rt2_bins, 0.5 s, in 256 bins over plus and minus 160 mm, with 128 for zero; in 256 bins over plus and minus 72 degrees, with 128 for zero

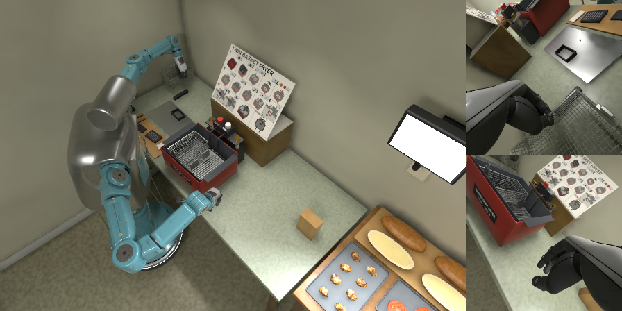R 442 -319 980, 0 0 -100, 64 77 0, 18, tips 16 30 125, 22 63 125, 4 63 125. L 383 668 917, -13 22 -97, -49 83 26, 0, tips 16 -39 123, 21 -51 124, 4 -51 124. Base. Camera 414 -973 2139, 11 61 -78, 98 -19 -1

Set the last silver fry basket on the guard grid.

0 128 128 128 128 128 128 208 128 128 128 128 128 128 128 128 128 141 108 138 128 128 128 255 128 128 128 128 128 128 128 128 128 128 128 128
